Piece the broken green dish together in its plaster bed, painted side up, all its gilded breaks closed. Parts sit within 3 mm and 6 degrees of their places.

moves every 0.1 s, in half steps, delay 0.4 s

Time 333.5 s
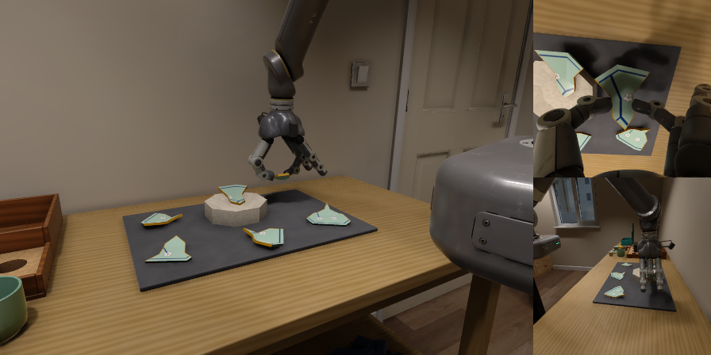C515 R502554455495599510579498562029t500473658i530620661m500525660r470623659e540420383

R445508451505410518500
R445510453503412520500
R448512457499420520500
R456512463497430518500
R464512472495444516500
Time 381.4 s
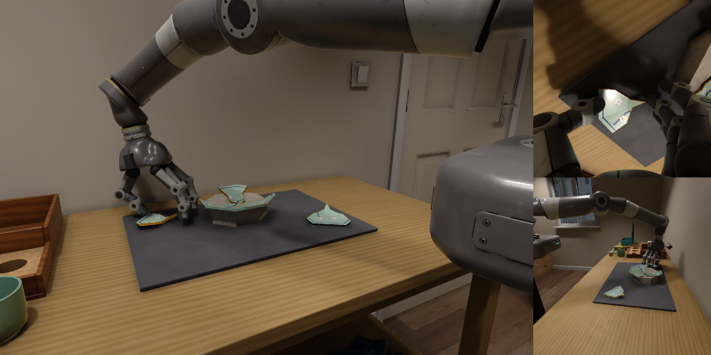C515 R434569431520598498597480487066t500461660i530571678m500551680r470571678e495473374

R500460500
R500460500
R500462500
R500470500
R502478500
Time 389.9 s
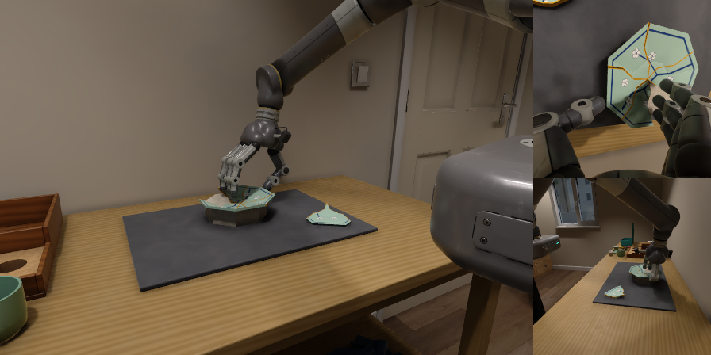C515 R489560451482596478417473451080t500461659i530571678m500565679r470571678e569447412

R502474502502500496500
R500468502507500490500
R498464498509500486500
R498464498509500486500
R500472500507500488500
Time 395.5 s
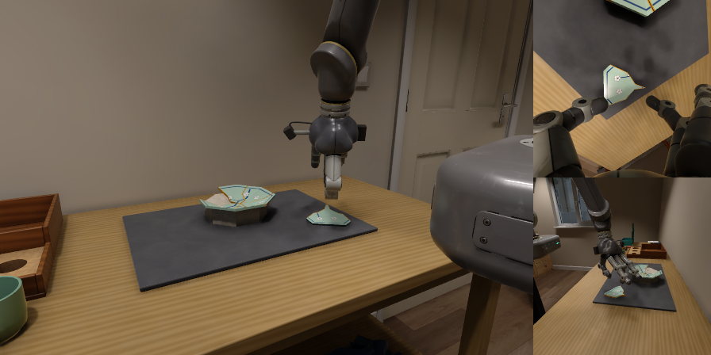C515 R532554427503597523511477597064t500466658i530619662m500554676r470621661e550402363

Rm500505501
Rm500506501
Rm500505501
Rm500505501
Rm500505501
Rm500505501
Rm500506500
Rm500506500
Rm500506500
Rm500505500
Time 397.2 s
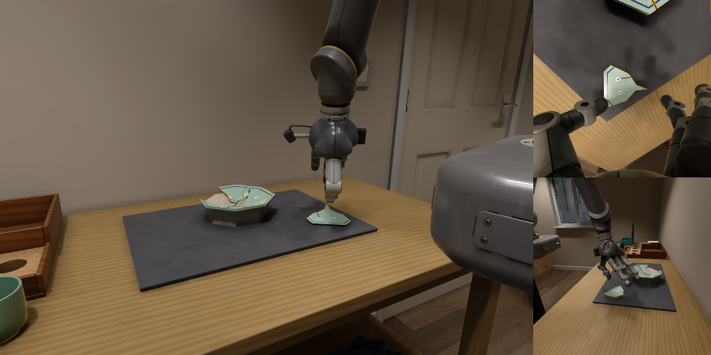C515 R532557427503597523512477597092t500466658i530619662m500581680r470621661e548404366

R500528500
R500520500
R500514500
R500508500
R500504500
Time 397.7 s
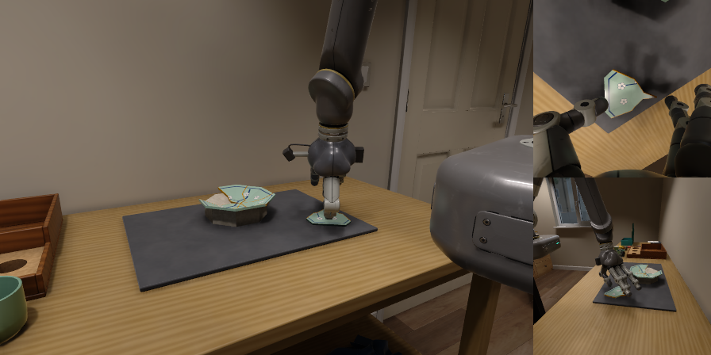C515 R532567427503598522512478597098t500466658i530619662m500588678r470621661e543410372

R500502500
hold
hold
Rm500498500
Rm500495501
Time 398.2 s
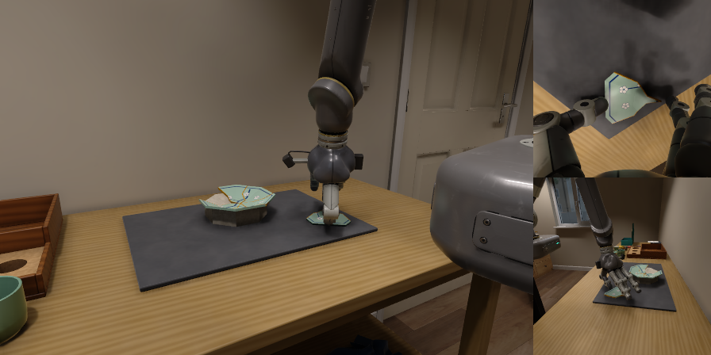C515 R532569427503598522512478597098t500466658i530619662m500587678r470621661e541412373

Rm500491502
Rm500491502
Rm500492501
Rm500493501
Rm500491501
Rm500489502
Rm500488502
Rm500490501
hold
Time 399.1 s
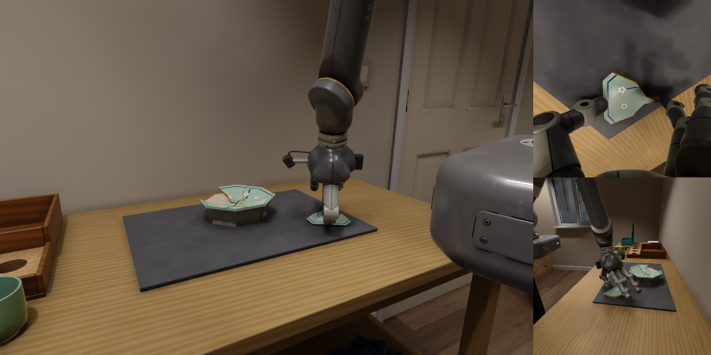C515 R532569427503598522512478597087t500466658i530619662m500576680r470621661e541412373

Rm500493500
Rt500503499
hold
hold
hold
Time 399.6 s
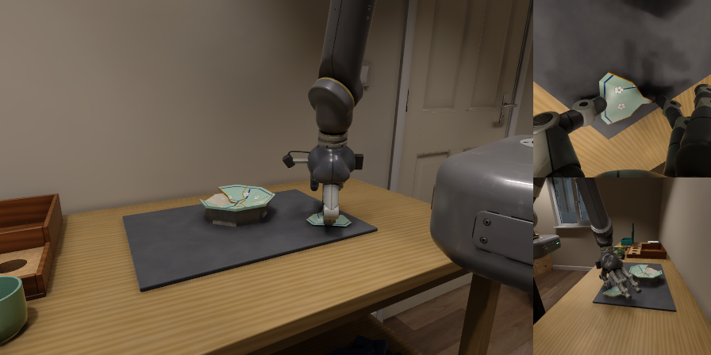C515 R532569427503598522512478597083t500464658i530619662m500570680r470621661e541412373

hold
R500498500
hold
R500498500
R500496500
R500492500
R500490500
R500486500
R500476500
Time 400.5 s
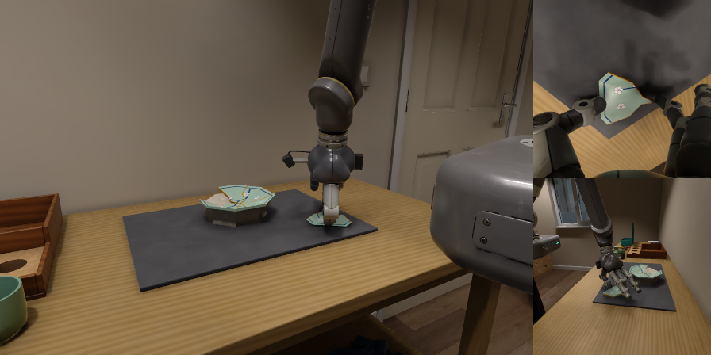C515 R532569427503598522512478597084t500463659i530619662m500571680r470621661e542411373

R500468498
R502462498
R500460500
R500462500
R500468500
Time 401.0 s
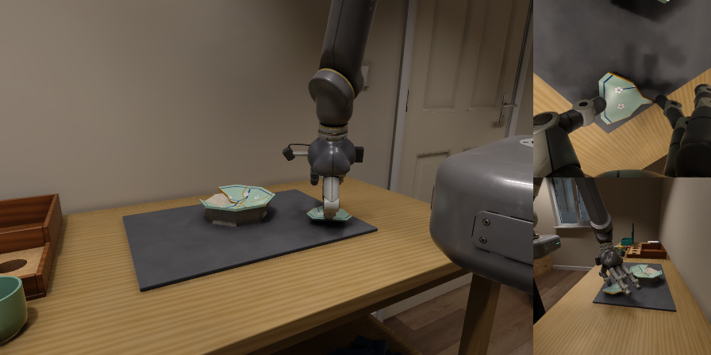C515 R532563427503598522512478597084t500463659i530619662m500571680r470621661e545408370

R500480500
R500488502
hold
R500498500
hold
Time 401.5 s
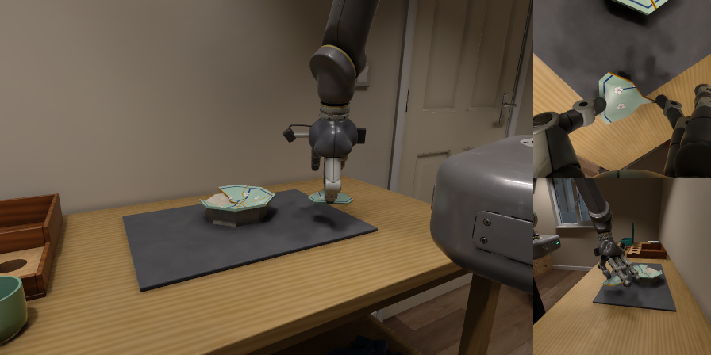C515 R532554427503598522512478597084t500463659i530619662m500571680r470621661e550403364

hold
R490498501500508502500
R474498507498518502500
R453496511496534500500
R431496516496548502500
R409494523494564504500e439532511
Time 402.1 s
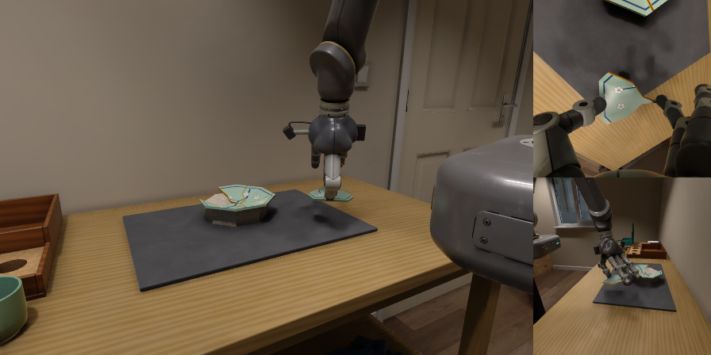C515 R531554427503598522514478596084t500463659i530619662m500571680r470621661e550403364

R392494526494578504500e431542516
R384496530494582506500
R382498529496584508500
R384498530496584508500
R384500528497584510500
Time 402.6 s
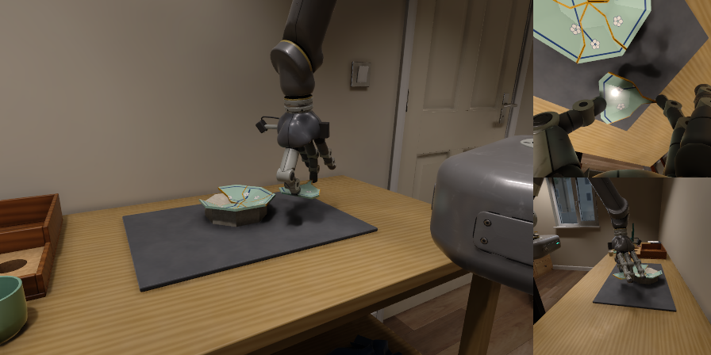C515 R511552432510599513562484577084t500463659i530619662m500571680r470621661e535410366

R390504526499578510500
R400504525501572510500
R421504522502560508500
R441504515502544506500
R463502510502526504500
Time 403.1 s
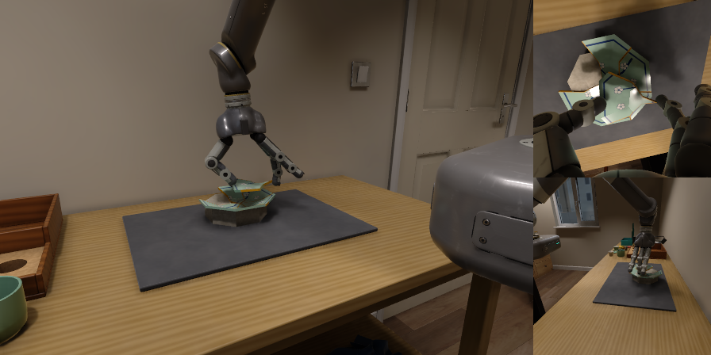C515 R479552439509600501599491509084t500463659i530619662m500571680r470621661e516427370

R482500505502514504500
R494500504
hold
hold
hold
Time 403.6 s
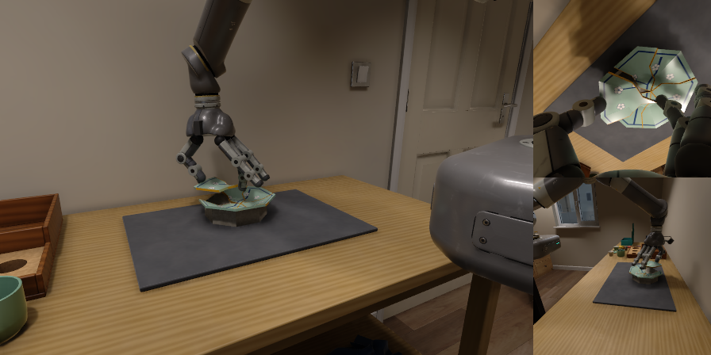C515 R464553443504600499596496471084t500463659i530619662m500571680r470621661e509437371

R500508502
R500518502500502498500
R500522502
R500520502
R502518500
R500514500
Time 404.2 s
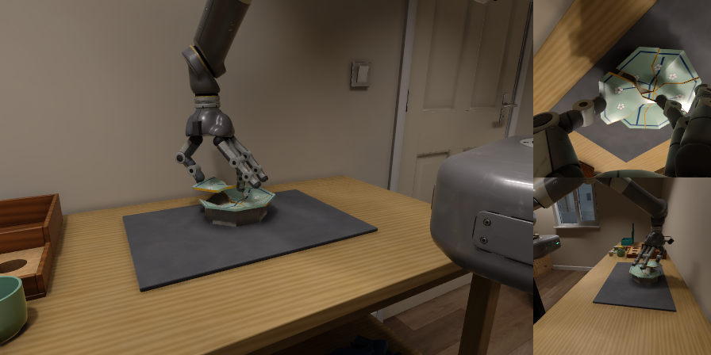C515 R464555443504600499596496471084t500463659i530619662m500571680r470621661e508438372

R500508500
R500504500
hold
hold
R500500500
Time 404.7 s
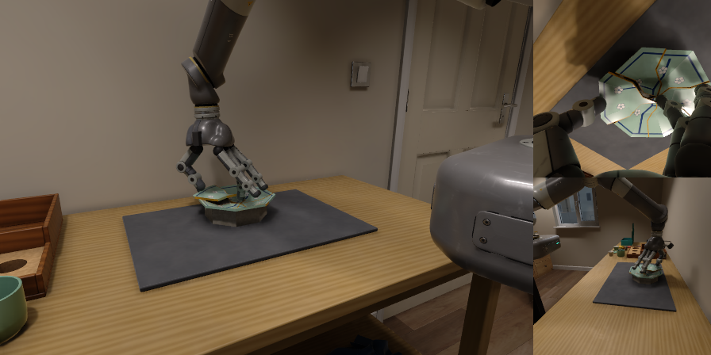C515 R464560444505600499595495470084t500463659i530619662m500571680r470621661e507441373

hold
Rt500499500m500504501
Rt500499500m500503501
Rt500500501
Rt500500501m500505500
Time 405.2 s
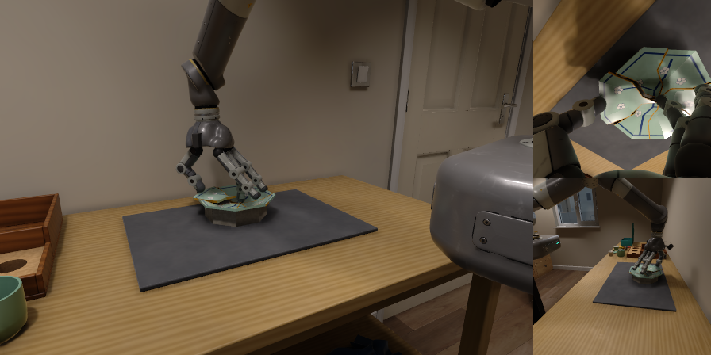C515 R464560444504600499595496470084t500463659i530619662m500571680r470621661e507441373

Rt500501500m500506499
Rm500506499
Rt500500499m500505499
hold
hold
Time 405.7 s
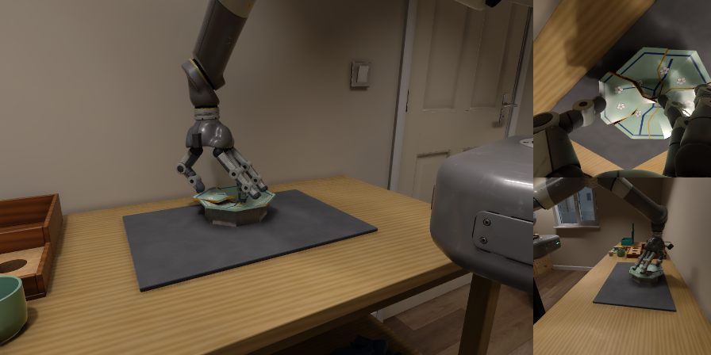C515 R464560444504600499595496470091t500463659i530619662m500577681r470621661e507441373

hold
R500496500500500496500m500501500
R500494500498500494500
R498492500498500492500
R496492502497500490500
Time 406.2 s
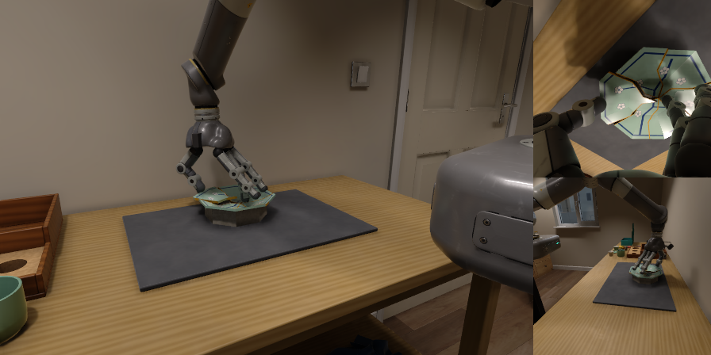C515 R464560444504600499595496470095t500463658i530619662m500582680r470621661e507441373

R490494501497500490500
R488496503496500492500
R484502501496500492500m500501499
R482508501498500492500
R488516497
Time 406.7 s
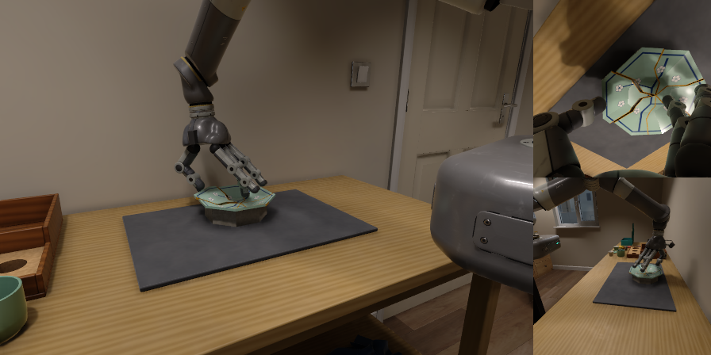C515 R463558444512599498595488470096t500464658i530619662m500583680r470621661e505445373

R500516498500500498500m500501499
R506510498
R508506498
R506502496
R508502498
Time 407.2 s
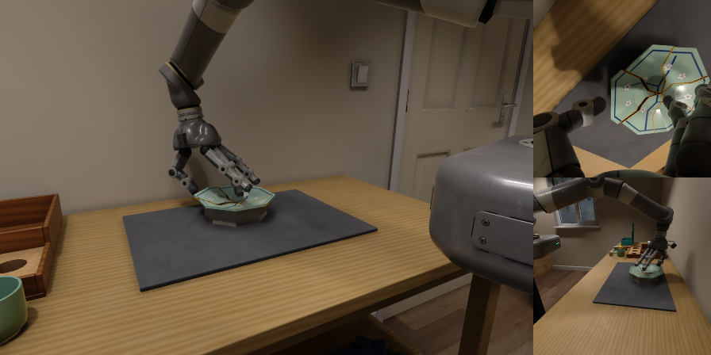C515 R460561444518598496594482470097t500464658i530619662m500584679r470621661e502452374

R508502498
R508500498
hold
hold
R498492500
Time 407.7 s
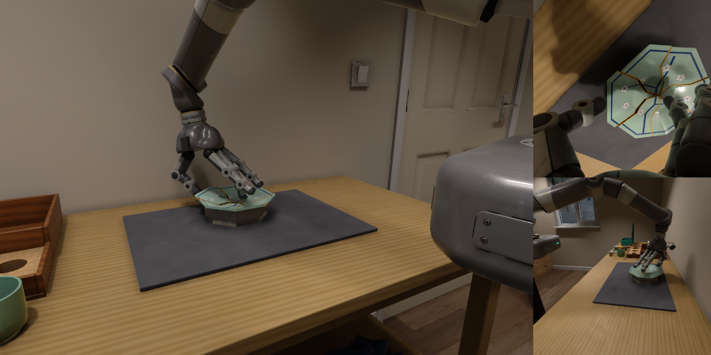C515 R462562443518598496594482470097t500464658i530619662m500584678r470621661e502451374

R496484502
R498474502500500502500
R500468500500500506500
R500462500502500508500
R500462500504500508500
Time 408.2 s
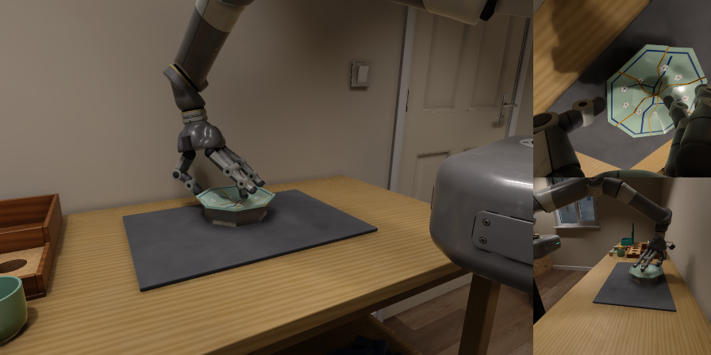C515 R462560443518598496594482470097t500464658i530619662m500584678r470621661e502450373

R500470498502500506500
R502478498500500504500
hold
R500496500
hold
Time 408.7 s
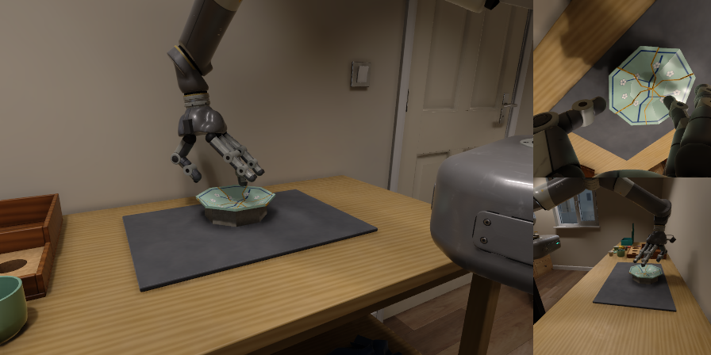C515 R462551443511599498595488470097t500464658i530619662m500584678r470621661e506441371

hold
R510488493506498504500t500491508i500506495m500484500r500505496
R523476483512496509500t500471517m500492500
R536460472517492511500t500455517m500504500r500503497e541412450
R544454464521490515500t500456511m500517499e556400437
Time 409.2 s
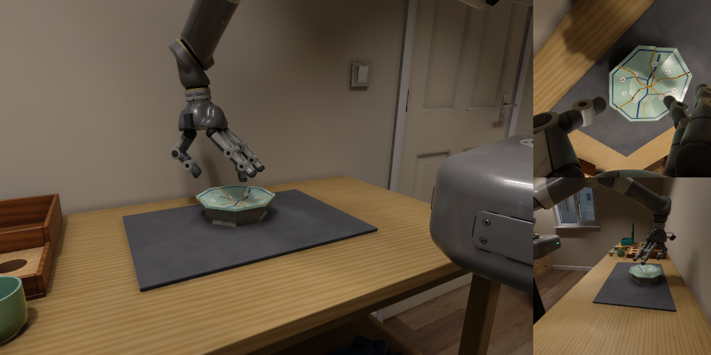C515 R462549443511599498595489470097t500464658i530619662m500584678r470621661e506440371

R548450461523490517500t500470504e560402425
R552446457525492517500
R556446457525490519500
R559448455525488521500t500495499
R561448453525490521500
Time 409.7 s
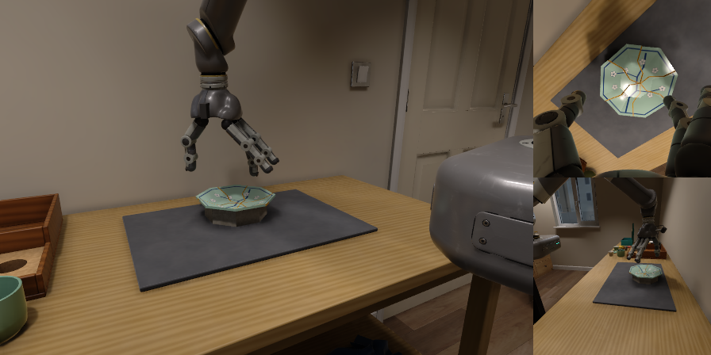C515 R472539436497599515597506477150t500415677i530624657m500589678r470624657e518417356

R561450451527490522500
R554456457523490521500
R546466467519490517500
R538474474515492515500
R525482479509496511500
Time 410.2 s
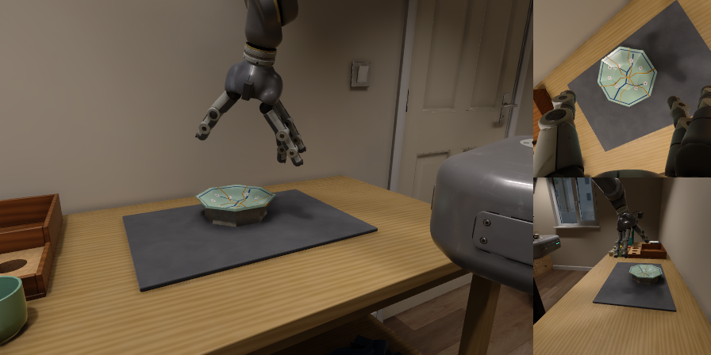C515 R487524424474589537595531492152t500407676i530624657m500591678r470624657e547396339

R517488491506498506500
R506494494
R504498496502500502500
R502496498
R502498500
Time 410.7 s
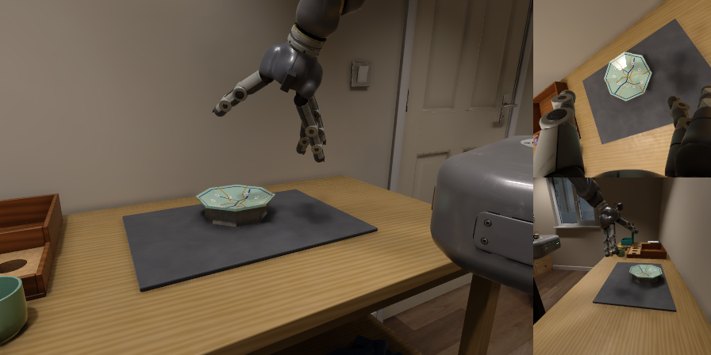C515 R496517417461580546590543502152t500407676i530624657m500591678r470624657e567391333

hold
hold
hold
hold
hold
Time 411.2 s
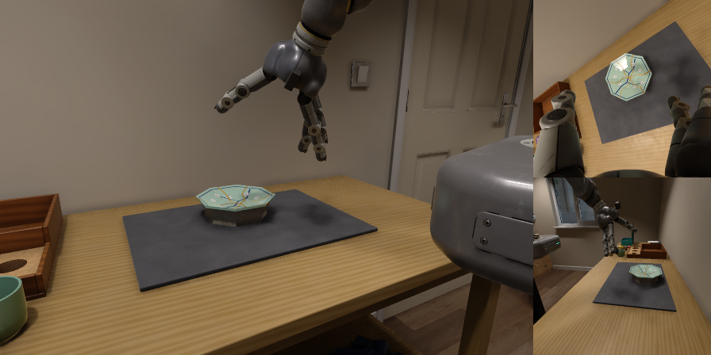C515 R496517417460579547590544503152t500407676i530624657m500591678r470624657e568391332

hold
hold
hold
hold
hold
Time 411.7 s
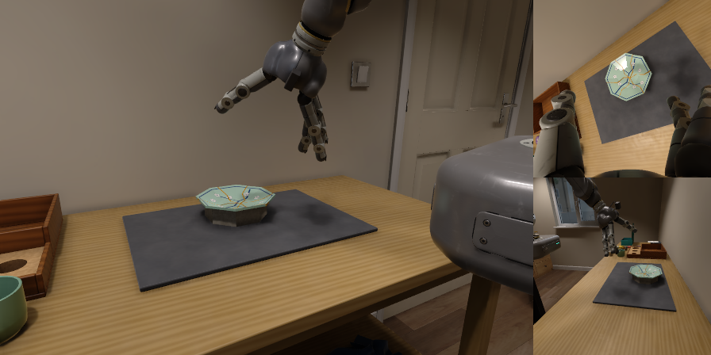C515 R496517417460579547590544503152t500407676i530624657m500591678r470624657e568391332

hold
hold
hold
hold
hold
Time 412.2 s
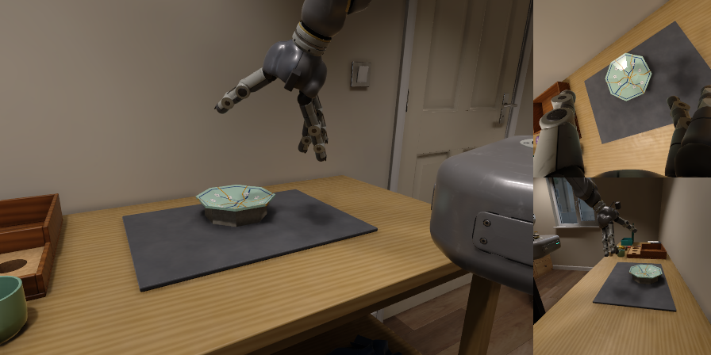C515 R496517417460579547590544503152t500407676i530624657m500591678r470624657e568391332

done
